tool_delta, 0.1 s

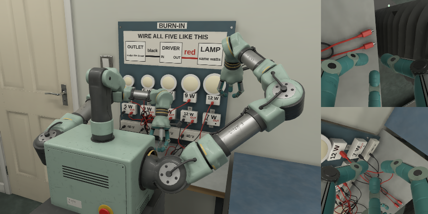R 305 210 961, 18 83 53, -26 56 -79, 23, tips 0 -19 147, 17 10 146, -17 10 147. L 2 474 948, -7 90 -43, 13 -42 -90, 23, tips 0 20 146, 17 -10 147, -17 -10 147. Base. Camera 583, 1 28 96, 100 -2 0

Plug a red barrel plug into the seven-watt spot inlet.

R500500500500500500499i500500500m501499499 L504474539486494530499t500500500i500500500m500500499
